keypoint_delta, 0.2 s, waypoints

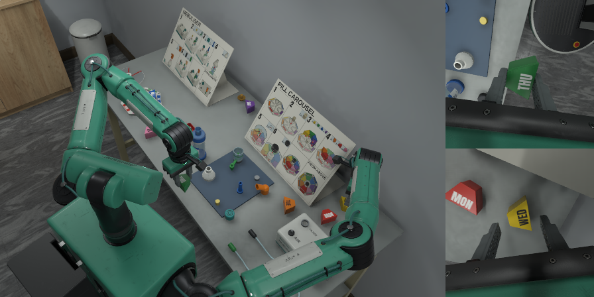R 471 1162 770, 0 100 1, 46 0 89, 60. L -125 1039 752, 1 100 -1, -76 0 -65, 37. Base. Camera 1239, 1 76 65, 100 -1 0

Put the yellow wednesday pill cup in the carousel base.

R503519496500500500499500500 L501500500507500507492500494 B500500500
